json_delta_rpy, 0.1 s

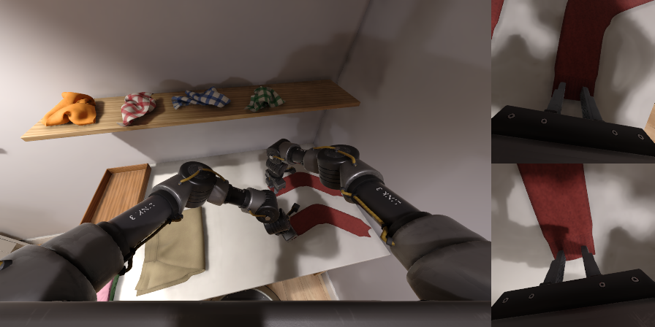R 605 -150 796, 5 -7 -100, -89 -45 -1, 31. L 398 -191 799, 21 -42 -88, -89 -45 0, 29. Base. Head 0 48. Camera 129 0 1528, 67 0 -74, 0 -100 0

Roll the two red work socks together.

{"right": {"position": {"x": -0.4, "y": 0.0, "z": -1.1}}, "left": {"position": {"x": 0.0, "y": -0.5, "z": -0.9}, "grip": 0.26}}
